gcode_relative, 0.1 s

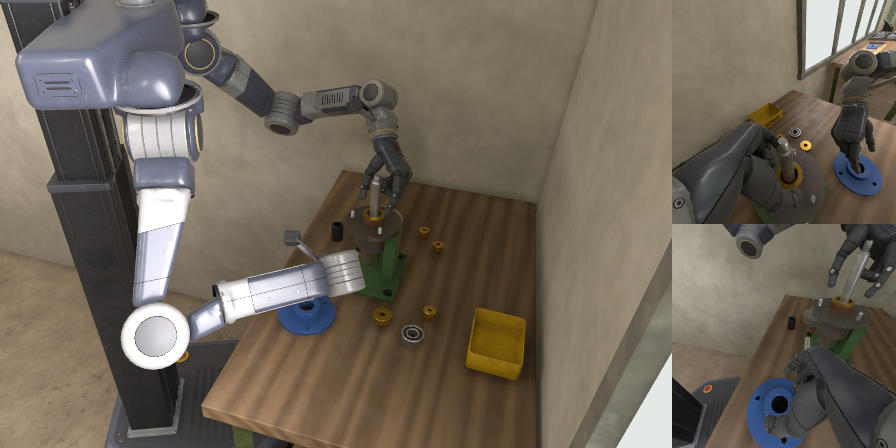R 300 -158 80, -45 26 -85, 50 87 0, 44, tips 15 6 124, 15 87 125, 7 43 74, -10 40 66, -22 39 59. L 460 -33 199, -39 -29 -87, -60 80 0, 38, tips 15 -11 124, 15 -83 125, 6 -43 74, -10 -40 66, -21 -39 59. Base. Camera 248 -970 821, 11 81 -58, 99 -12 2

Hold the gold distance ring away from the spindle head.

T1 G91 G1 X0.0 Y0.0 Z0.0 A0.0 B0.0 C0.0 S44.2
T2 G91 G1 X0.1 Y-0.1 Z-6.2 A0.0 B0.0 C0.0 S37.4
